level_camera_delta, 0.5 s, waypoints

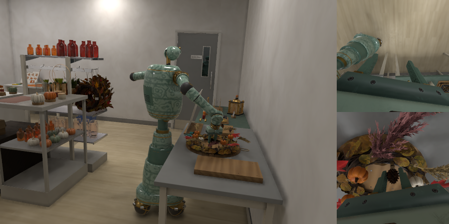R 344 589 1712, -6 97 25, -97 0 -25, 31. L -102 359 2756, 0 100 0, 45 0 89, 80. Base. Camera 683, 1 22 98, 100 -4 0

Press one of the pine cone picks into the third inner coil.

R500513500500500500490 L500500500
